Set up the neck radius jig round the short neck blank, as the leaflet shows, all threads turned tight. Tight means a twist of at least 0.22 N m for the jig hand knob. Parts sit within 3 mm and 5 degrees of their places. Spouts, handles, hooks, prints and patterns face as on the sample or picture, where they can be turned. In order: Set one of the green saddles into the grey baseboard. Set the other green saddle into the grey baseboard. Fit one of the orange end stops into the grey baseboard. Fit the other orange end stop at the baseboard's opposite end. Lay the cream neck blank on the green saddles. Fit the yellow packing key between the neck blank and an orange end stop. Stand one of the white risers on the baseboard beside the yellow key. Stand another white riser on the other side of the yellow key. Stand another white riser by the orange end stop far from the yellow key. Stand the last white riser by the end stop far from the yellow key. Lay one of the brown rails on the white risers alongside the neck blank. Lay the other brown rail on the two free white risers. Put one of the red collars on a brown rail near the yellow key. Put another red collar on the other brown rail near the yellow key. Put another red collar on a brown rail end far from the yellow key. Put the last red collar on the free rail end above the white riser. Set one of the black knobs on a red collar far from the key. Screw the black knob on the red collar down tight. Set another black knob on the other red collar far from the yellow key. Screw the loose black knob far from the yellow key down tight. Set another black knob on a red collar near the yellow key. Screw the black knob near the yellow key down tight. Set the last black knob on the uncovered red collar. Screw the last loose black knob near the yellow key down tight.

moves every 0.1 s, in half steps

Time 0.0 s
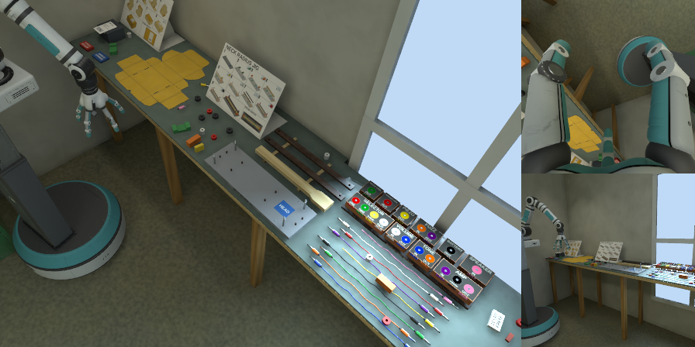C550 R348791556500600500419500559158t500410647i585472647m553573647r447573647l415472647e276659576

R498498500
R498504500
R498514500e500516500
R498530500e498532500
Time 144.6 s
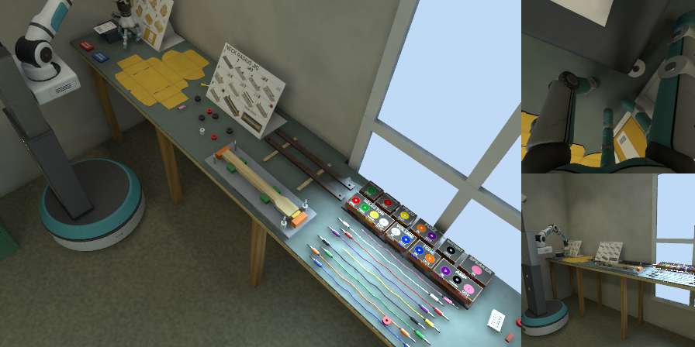C550 R321850788500600500598500520048t500468647i612464630m519526647r481526647l387463629e292731707

R500512498
hold
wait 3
Ri503499496
Ri492502507
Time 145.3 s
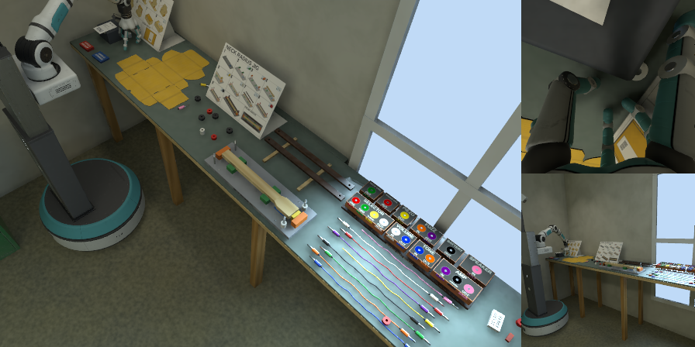C550 R321852788500600500598500519048t500468647i612464630m519526647r481526647l387463629e292732708

Ri490503508
Ri489503509
Ri491503507
Ri491503506
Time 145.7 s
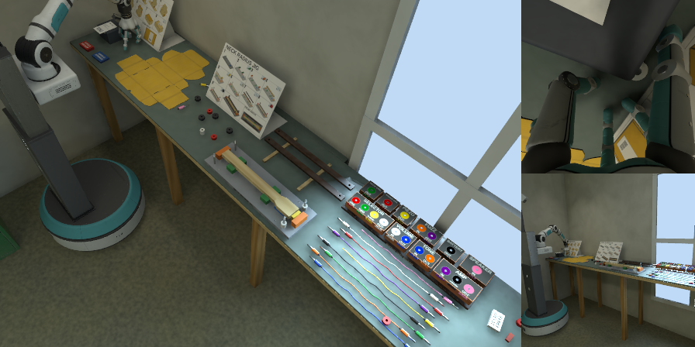C550 R321852788500600500598500519048t500468647i600467640m519526647r481526647l387463629e292732708

Ri495502503
hold
Ri497501501
Ri495501502
Ri494502503
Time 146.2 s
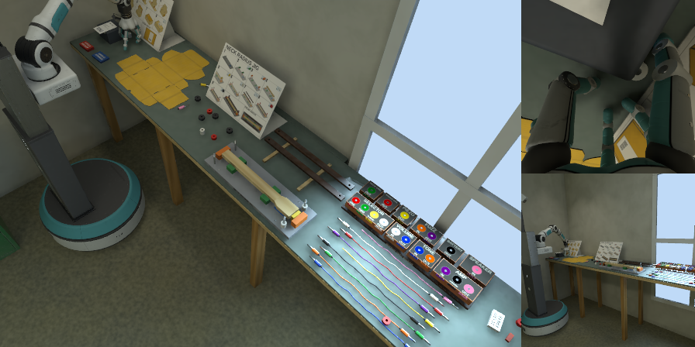C550 R321852788500600500598500519048t500468647i592470644m519526647r481526647l387463629e292732708

Ri494502502
Ri494502502
Ri495502501
Ri494502501
Ri494502501
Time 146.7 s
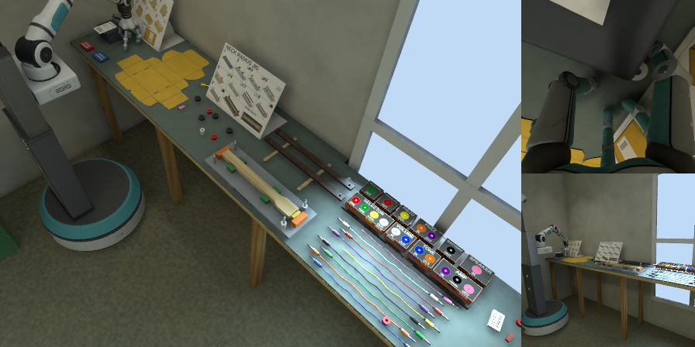C550 R321852788500600500598500519048t500468647i585473646m519526647r481526647l387463629e292732708

Ri493502501
Ri493502501
Ri493502501
Ri493502500
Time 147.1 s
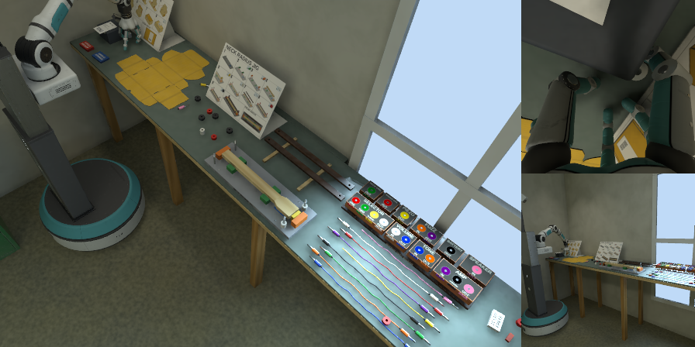C550 R321852788500600500598500519048t500468647i576475647m519526647r481526647l387463629e292732708

Ri494502500
Ri494502500
Ri494502499
Ri494502499
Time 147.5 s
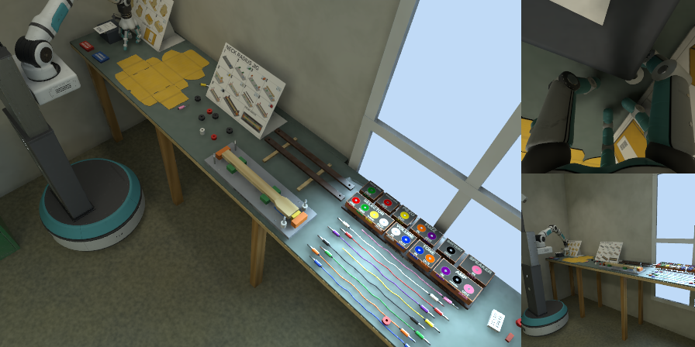C550 R321852788500600500598500519048t500468647i569477647m519526647r481526647l387463629e292732708

Ri495502499
hold
hold
hold
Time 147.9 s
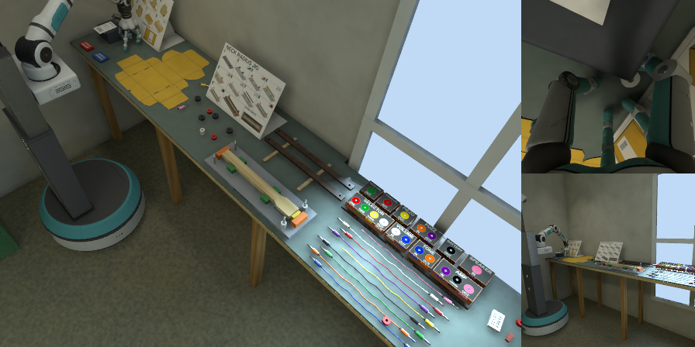C550 R321852788500600500598500519048t500468647i564479646m519526647r481526647l387463629e292732708

Ri490503500
Ri485505501
Ri490503503
Ri491503503
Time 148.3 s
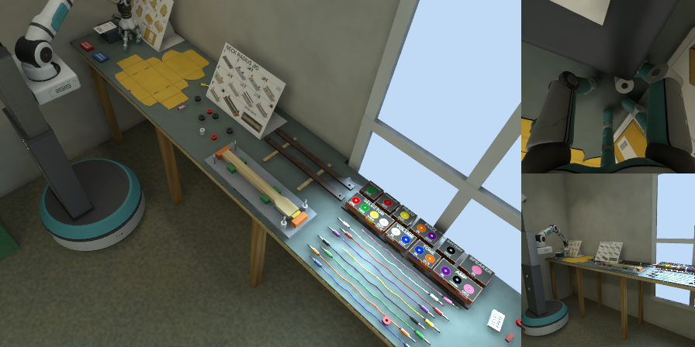C550 R321852788500600500598500519048t500468647i553483648m519526647r481526647l387463629e292732708

Ri491503502
Ri488504501
Ri487504500
Ri487504499
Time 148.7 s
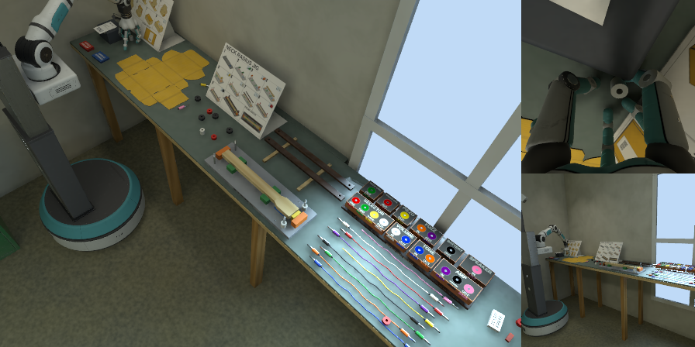C550 R321852788500600500598500519048t500468647i543486650m519526647r481526647l387463629e292732708

Ri487504499
Ri487504498
Ri488504498
Ri489504498
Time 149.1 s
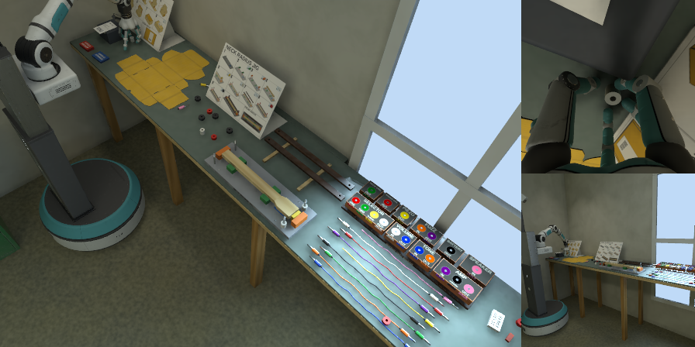C550 R321852788500600500598500519048t500468647i527491648m519526647r481526647l387463629e292732708

hold
Ri496501499
hold
hold
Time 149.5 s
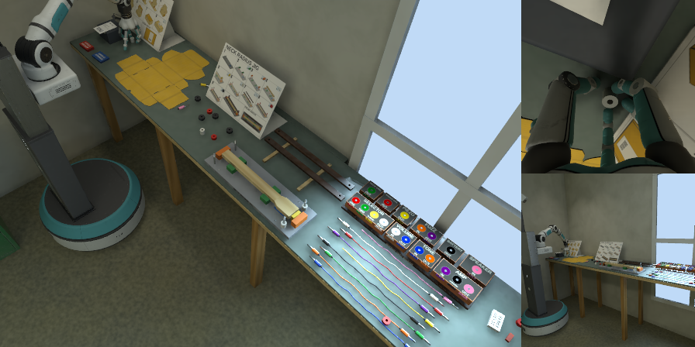C550 R321852788500600500598500519048t500468647i521493647m519526647r481526647l387463629e292732708

R498494500t500501500i511496504m499499500r501499500
R497490505t500505500i573476496m497496500r503496500
R497490507t500506500i590471482m497495500
R497490505t500506500m497495500r503495500
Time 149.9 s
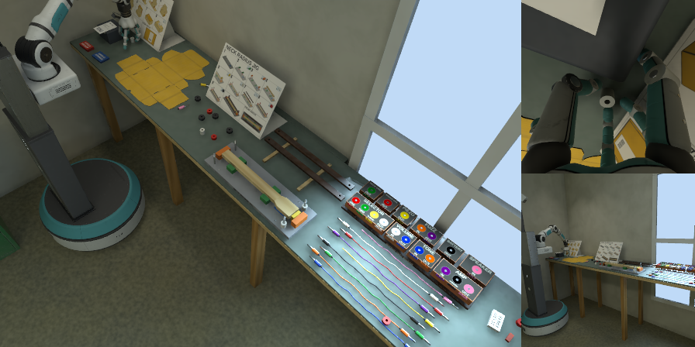C550 R320851790500600500598500519040t500472647i589471645m516522647r483523647l387463629e292733708

Rt500504499m498497499r502497499l501500501
R498496498t500510495i509497493m494492496r506492496l504501504
R500498498t500502499i504499496m498498499r501498499l501500500
Rt500499501i502499498m500501501r500500501
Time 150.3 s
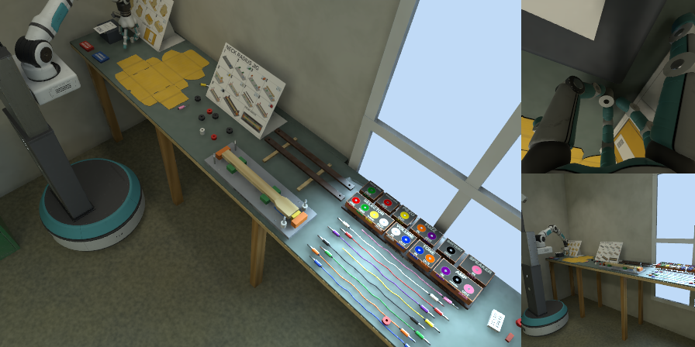C550 R320851790500600500598500519027t500479644i610464631m513517645r487518645l389464631e291733708

Rm502503502l498499498
Rl498499498
hold
Rl498499498
hold
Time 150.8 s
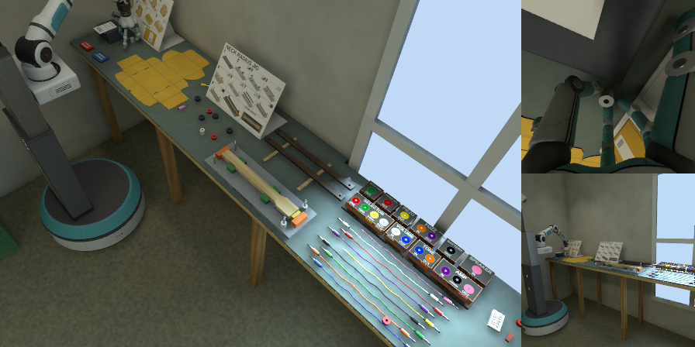C550 R320851790500600500598500519033t500475647i613463629m514520647r485520647l387463629e291733708

Rl499500499
hold
R501498494
R503498491
R503496491
hold
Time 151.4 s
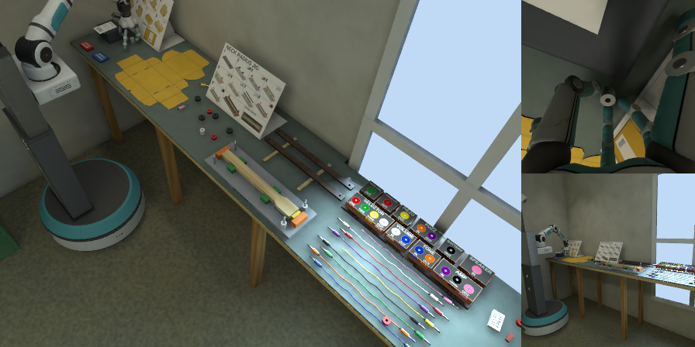C550 R320851789500600500598500519033t500475647i613463629m514520647r485520647l387463629e292732708

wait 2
Rt500504500m498497500r503497500
Rt500505500m497496500r503496500
Rt500505500m497496500r503495500
Rt500502499i499500501m498498499r502497499
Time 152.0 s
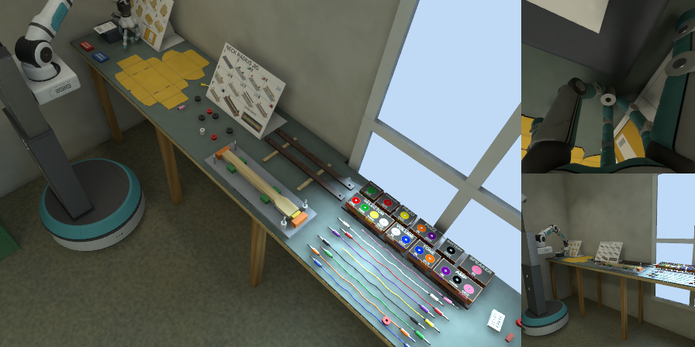C550 R320851789500600500598500519027t500479647i613463629m513517647r487517647l387463629e292732708

Rt500505498i496501504m497496498r503496498l505502504
Rt500501500i500501500m499499500r501499500l499500500
Rt500504499i498501502m498497499r502497499l502501502
Ri495502504l504501504
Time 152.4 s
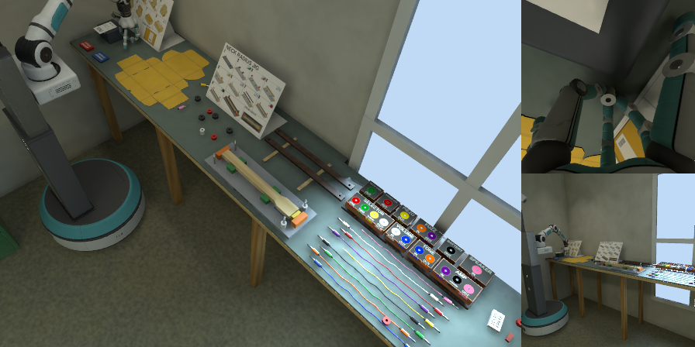C550 R320851789500600500598500519021t500481646i611464631m511516647r489515647l389464630e292732708

Rt500504498i494502505m498496498r503497498l506502505
Ri494502505l506502505
R500488498i494502504m498497499r502498499
R500472498t500503499i494502504l504501503
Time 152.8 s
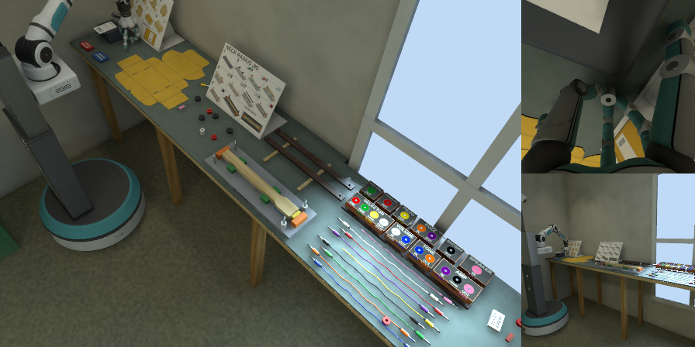C550 R320850789500600500598500519020t500482646i605466636m511515646r490514646l395466636e292732707

R499450496500504500500l504501503
R499428494500514500500i497501502m498497498
R490414490500532500500i499500501r501498499
R476412478500554500500t500502499i501499499m499498499l500500499
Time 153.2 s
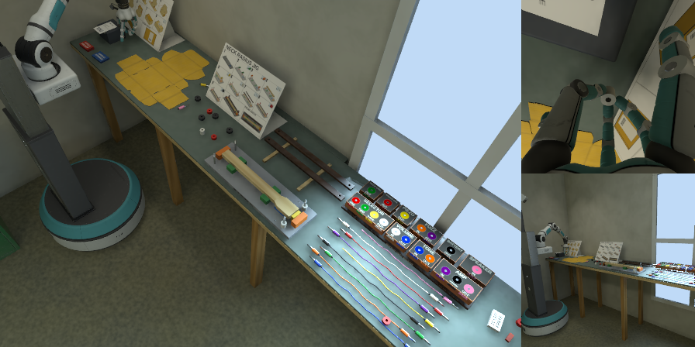C550 R319836788500600500600500506020t500482646i600468639m511515646r490514646l398467638e290723703

R459422465500568500500t500501499i503499498m499499499r500499499l498499498
R443440454498576502500i505499497l496499497
R435462447498572502500i505498497m500499500l495498497
R435480445500562500500t500503498m499498499r501499499
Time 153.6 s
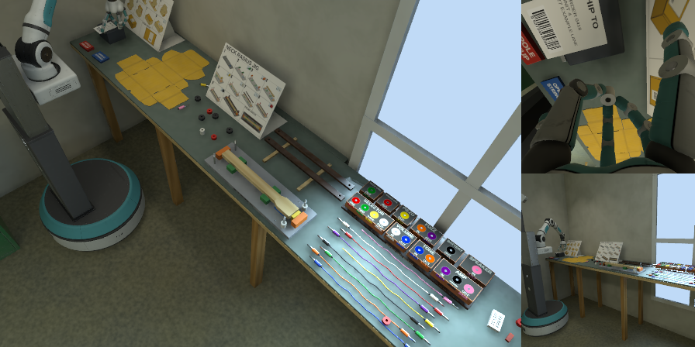C550 R308823779500600500589500454021t500481646i605466636m511515646r489514646l395466636e283708694

R442490452500542500500t500504498i499500501m498497499r502498499l501500501
R457496463500520500500m498496498l501500500
R476500478r502497499l501501501
R492498489i498501501l501501501
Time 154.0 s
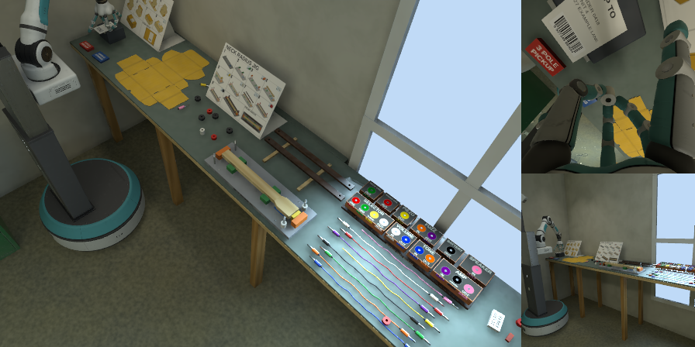C550 R298822772501600501578500437020t500482646i605466636m511515646r489514646l396466636e278701689

R497498496498500502500i498501501l504502503
Ri498501501r502498499l502501502
R499498496500500500500i496501503l501500501
Ri495502503l501500501 B500499500
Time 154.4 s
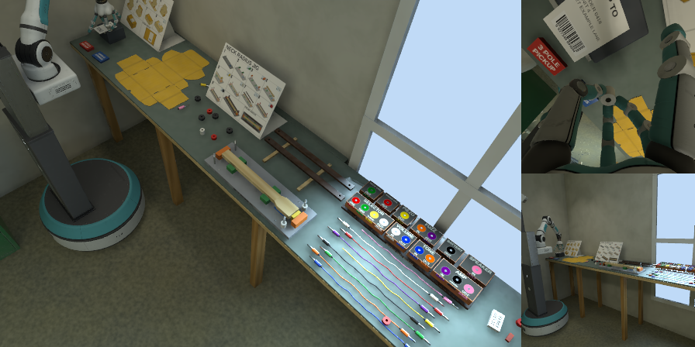C550 R298822771500600500577500437020t500482646i602467638m511515646r490514646l397467638e278701689

Rl500500499 B500496500
B500491500
B500487500
R503496495 B500482500
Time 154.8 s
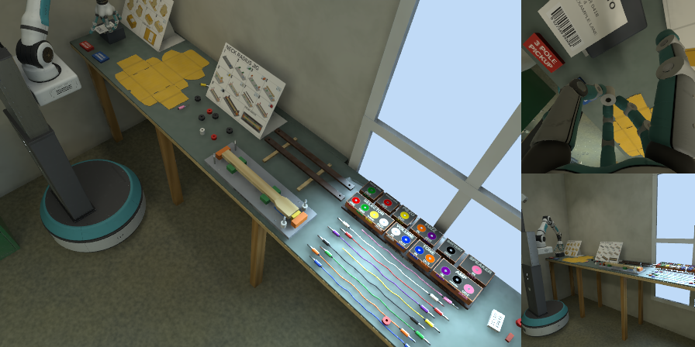C550 R300822769500600500578500437020t500482646i597469641m511515646r490514646l400468640e281701686

B500478500
B500474500
B500470500
B500466500
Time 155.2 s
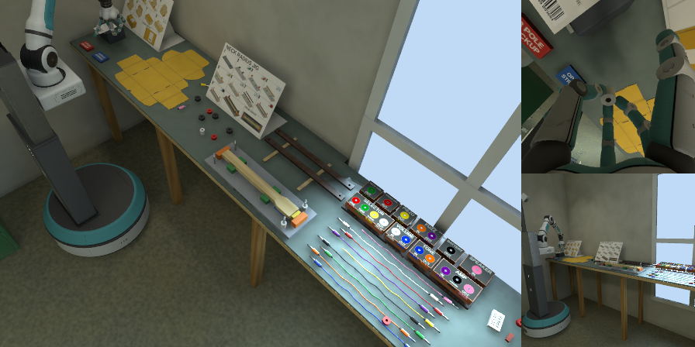C550 R308822760500600500578500437020t500482646i597469641m511515646r490514646l401468641e289701678

B500462500
B500458500
B500455500
B500452500
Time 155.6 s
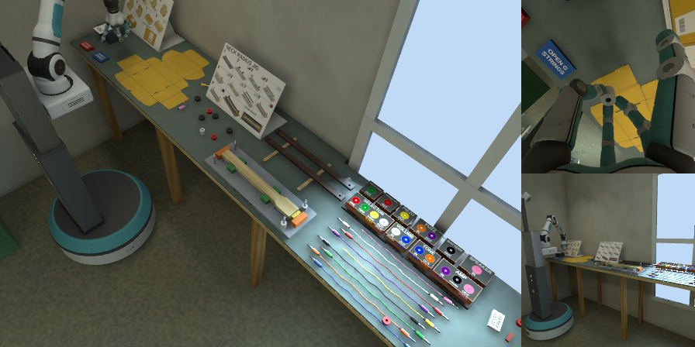C550 R320822747500600500578500437020t500482646i597469641m511515646r490514646l401468641e301701665

B500448500
B500445500
B500442500
B500439500
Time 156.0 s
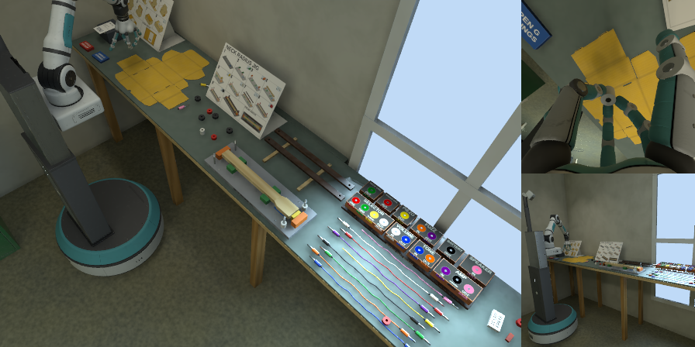C550 R335822732500600500578500437020t500482646i597469641m511515646r490514646l401468641e318701647

B500437500
B500435500
B500433500
B500431500
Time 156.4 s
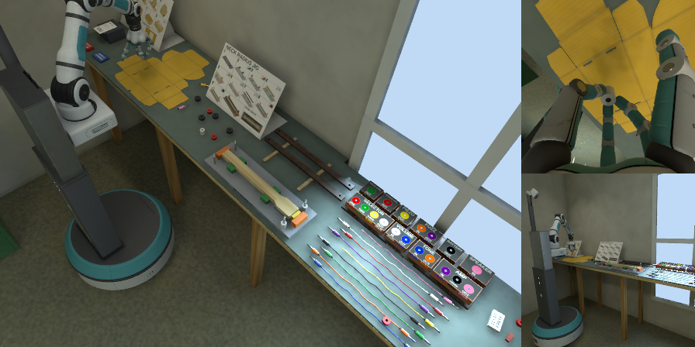C550 R357822708500600500578500437020t500482646i597469641m511515646r490514646l401468641e337701625

B500430500
B500429500
B500428500
B500427500
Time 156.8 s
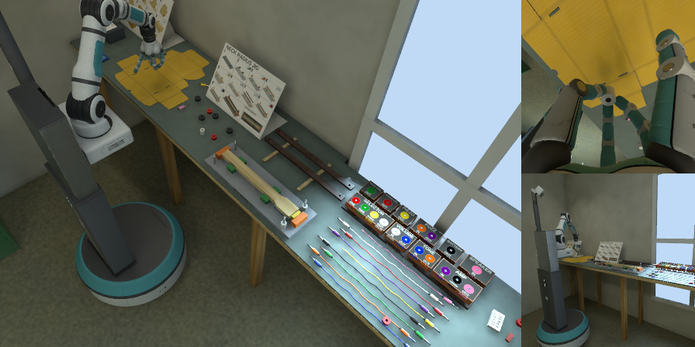C550 R378822685500600500578500437020t500482646i597469641m511515646r490514646l401468641e359701602

B500426500
B501426500
B501426500
B500427500
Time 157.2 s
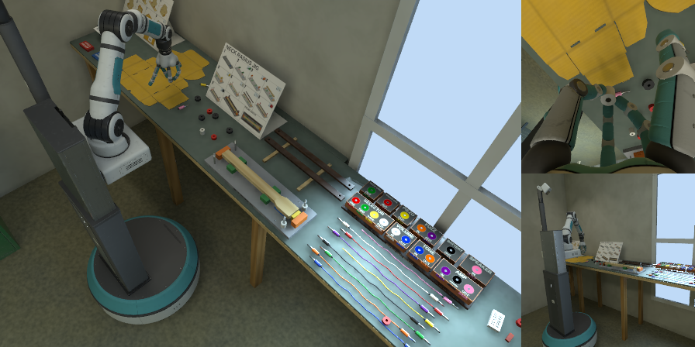C550 R401822660500600500578500437020t500482646i597469641m511515646r490514646l401468641e382701578

B500428500
B500429500
B500430500
B500431500
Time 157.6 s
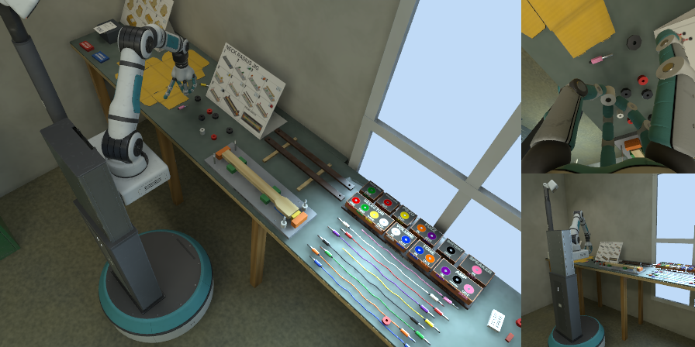C550 R423822637500600500578500437020t500482646i597469641m511515646r490514646l401468641e403701555

B500433501
B500435501
B500437500
B500440500
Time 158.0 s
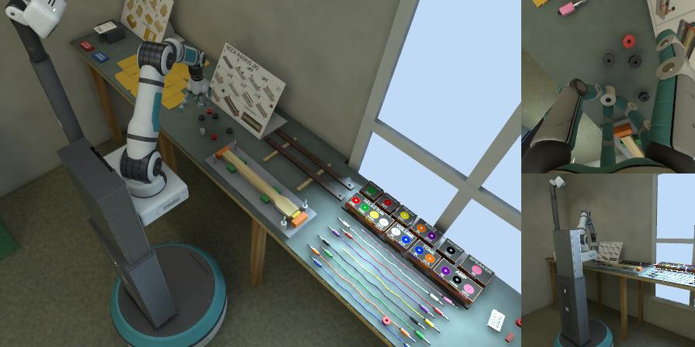C550 R442822616500600500578500437020t500482646i597469641m511515646r490514646l401468641e423701533

B500443500
B500445500
B500448500
B500451500
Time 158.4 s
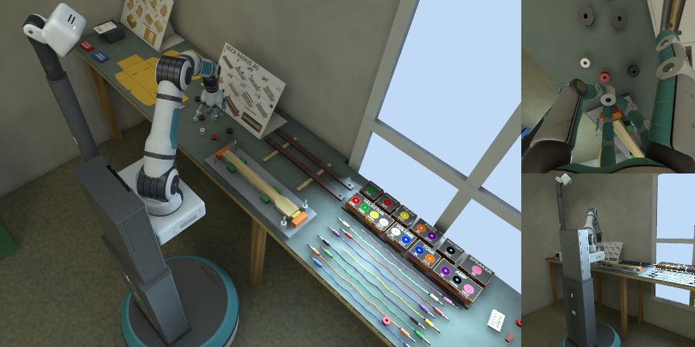C550 R459822598500600500578500437020t500482646i597469641m511515646r490514646l401468641e440701515

B500455500
B500459500
Rm497497498r501497499l495498496 B500463500
B500466500
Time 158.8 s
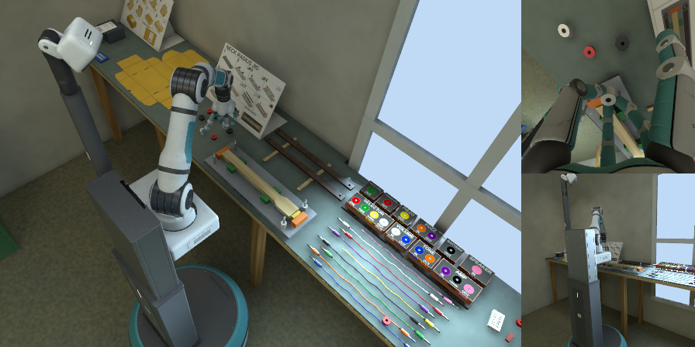C550 R472822584500600500578500437020t500482646i597469641m511515646r490514646l401468641e453701502

B500470500
B500474500
B500479500
B500483500
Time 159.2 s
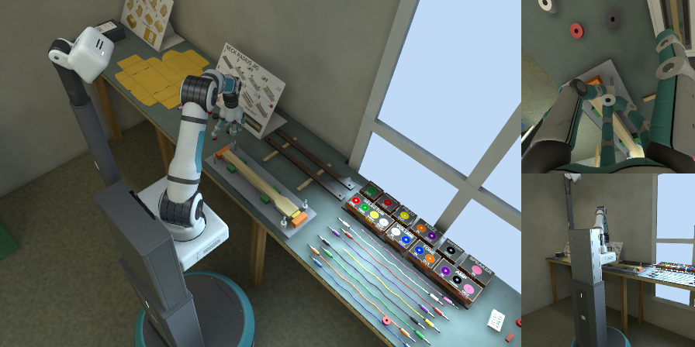C550 R480822575500600500578500437020t500482646i597469641m510515646r489513646l400467640e461701493

B500487500
B500492500
B500496500
hold
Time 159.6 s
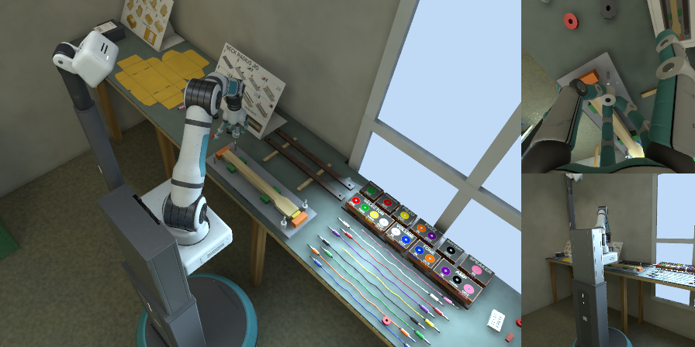C550 R483822572500600500578500437020t500482646i597469641m510515646r489513646l400467640e464701490

hold
Rm499496498r503498499
hold
hold
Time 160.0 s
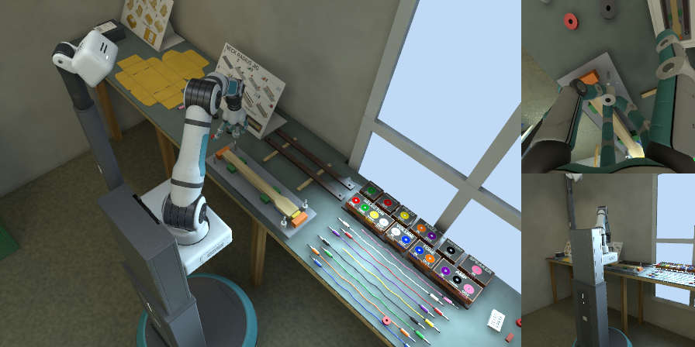C550 R483822572500600500578500437020t500482646i597469641m510515646r490514647l400467640e464701490

hold
R501506496
R501514496
R501514496t500503499i501499499r501498498
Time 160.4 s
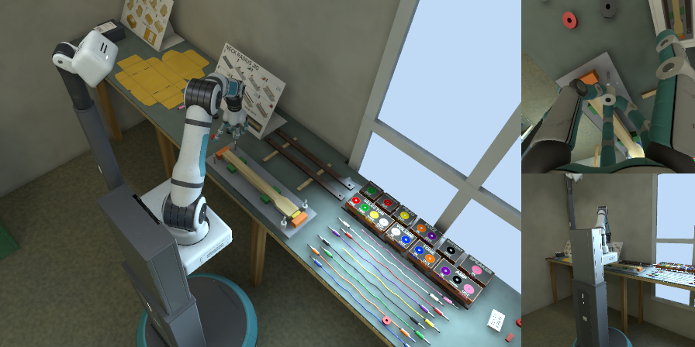C550 R483823572500600500578500437020t500482646i597469641m511515646r490514647l400467640e464702491

R502512498
R500512498
R499512496
hold
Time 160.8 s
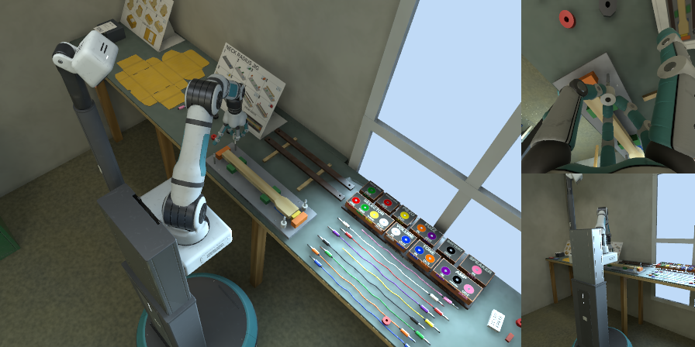C550 R483827572500600500578500437020t500481646i598468640m511514646r490513646l400467640e464703492

hold
hold
R500498498
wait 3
R499502496t500504498i499501501
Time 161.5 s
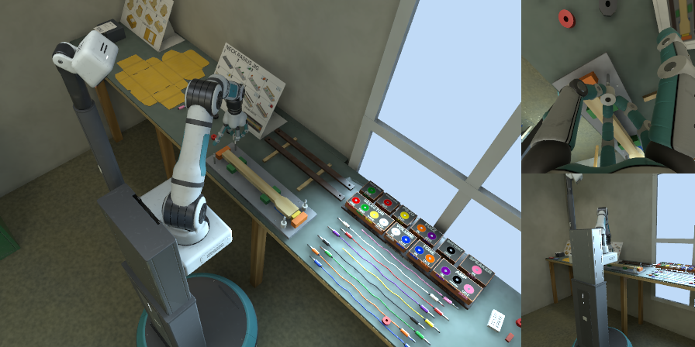C550 R483827572500600500578500437020t500481646i598468640m511514646r490513646l400467640e464703492

R499508496
R500510498
R500510498
R500510498
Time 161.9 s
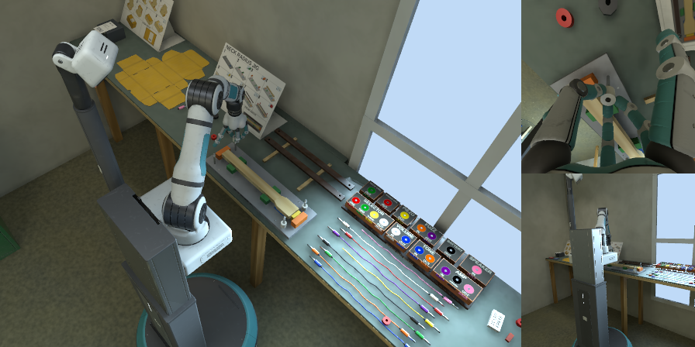C550 R483830572500600500578500437020t500481646i597469641m511514646r490514646l400467640e465704493

R499510496
hold
hold
hold
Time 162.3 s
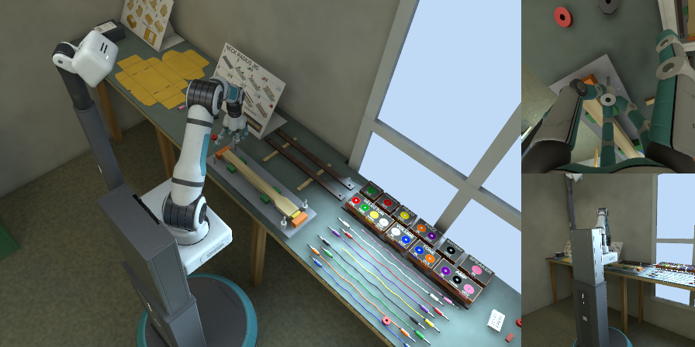C550 R483831572500600500578500437020t500481646i597469641m511514646r490514646l400467640e465705494

R502518498i501499499m498498499r501499500
R502538498t500503499i503499499l495498496
R500554498i504499498m499498499r500500501l494498495
R500558498t500502499i504499497l493498495
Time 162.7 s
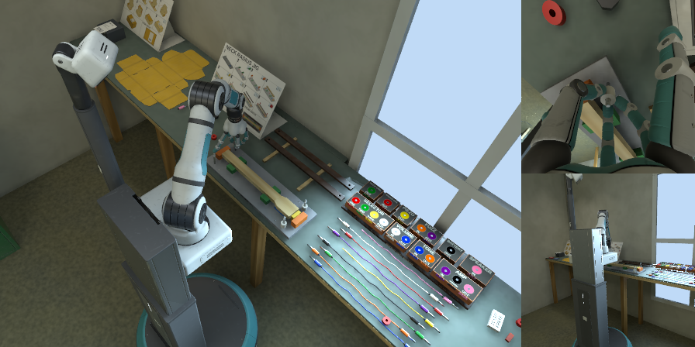C550 R483839572500600500578500437020t500482646i600468639m510515646r489514647l399467639e466709497

R499548496i504499497
R499530496m499498499l494498495
R500512498i504498497m500498499l495498496
R500502498i503499498
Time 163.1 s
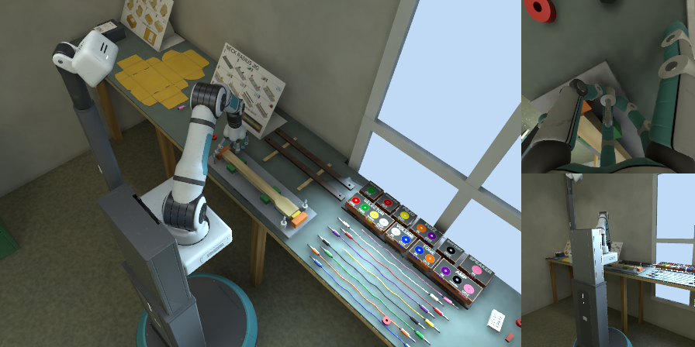C550 R483847572500600500578500437020t500482646i604466636m511515646r489514647l394465635e466713500

Rt500501500i503499498r501499499l496499497
hold
Rm500499500
Rt500501500i499500500r500500501l501500500
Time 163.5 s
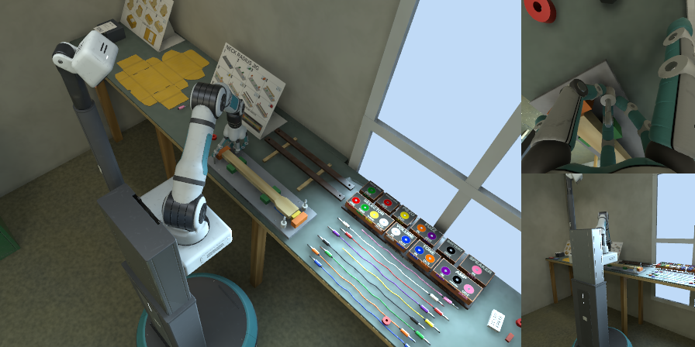C550 R483847572500600500578500437021t500481647i607465635m511515646r489514647l391465633e466713500

Rt500500499i499500501m500501500l502500501
Rm500501500r499501501l501500501
Rt500499500m501501500r499501500
Rt500498500m501501500r499502499
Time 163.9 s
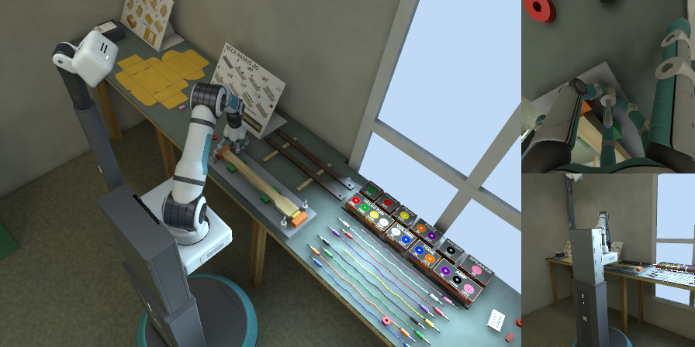C550 R483847572500600500578500437023t500481646i606465635m511516646r489515648l392465634e466713500

Rt500496500i500500499m502503500r498503499
Rt500495500i501500498m503504500r497504500
Ri504499497m502503500r497505500l497499498
Ri506498495r498503500l496499497
